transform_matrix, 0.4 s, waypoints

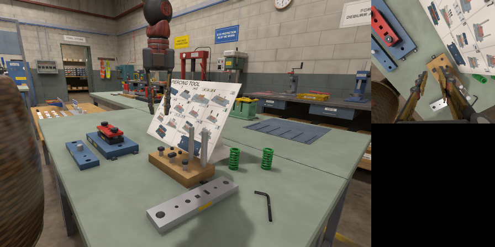R 509 -121 1066, 0 1 -100, 68 -74 0, 31. Base. Camera 57 -518 1178, 81 53 -26, 55 -83 2
matrix: 0.738 0.675 0.005 0.509 0.675 -0.738 0.010 -0.121 0.010 -0.004 -1.000 1.066; gripper: 0.031
base: 0.000 0.000 0.000

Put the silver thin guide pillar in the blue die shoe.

matrix: 0.640 0.768 0.007 0.525 0.768 -0.640 -0.004 -0.230 0.001 0.008 -1.000 1.064
